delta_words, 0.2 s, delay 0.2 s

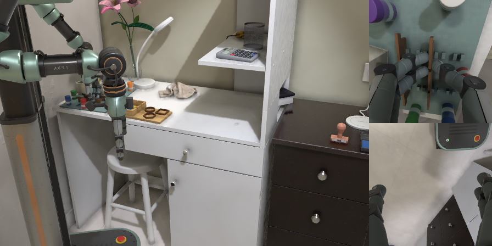R -194 520 977, 0 100 0, -15 0 99, 126, tips 0 -75 146, 12 74 147, -12 74 147. L -442 672 1709, 4 99 11, -32 12 -94, 3, tips 0 10 146, 12 -10 146, -12 -10 147. Base. Camera 1462, -1 43 90, 100 2 0

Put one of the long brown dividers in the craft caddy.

R right 0 L left 1 down 3 close 3t500483491i500513494m500513495 B500500500
